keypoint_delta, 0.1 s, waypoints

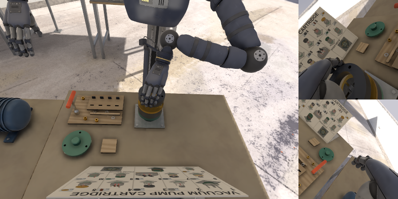R -397 341 551, 0 100 0, 20 0 -98, 96, tips 15 -27 114, 21 120 115, 4 121 116, -13 121 112, -28 117 92. L 39 497 476, 1 100 -1, 41 0 91, 96, tips 15 5 124, 21 -114 118, 4 -115 120, -13 -112 119, -28 -109 99. Base. Camera 1490, 5 75 66, 100 -6 0

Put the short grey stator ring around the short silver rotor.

R500500501501499500499499500t500500500m499500500r500500500l500501498 L500499500498501494503500505t498462501i499514505m501514502r501507502l500500500 B500500500
